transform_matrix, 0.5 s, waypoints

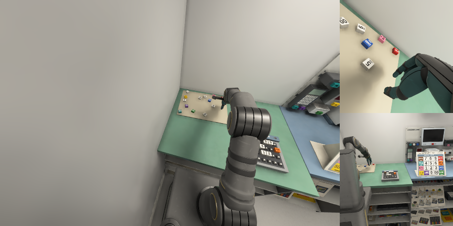R 627 -35 69, -1 -3 -100, 96 -29 0, 16, tips 13 19 105, 13 59 105, 5 36 62. Base. Camera 14 179 638, 62 17 -77, 26 -97 0
matrix: 0.289 0.957 -0.010 0.627 0.957 -0.289 -0.030 -0.035 -0.031 -0.001 -1.000 0.069; gripper: 0.016; thumb: 0.013 0.019 0.105; index: 0.013 0.059 0.105; middle: 0.005 0.036 0.062
base: 0.000 0.000 0.000

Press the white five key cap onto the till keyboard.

matrix: 0.323 0.947 -0.001 0.663 0.947 -0.323 0.000 0.008 -0.001 0.000 -1.000 0.047; index: 0.013 0.058 0.105
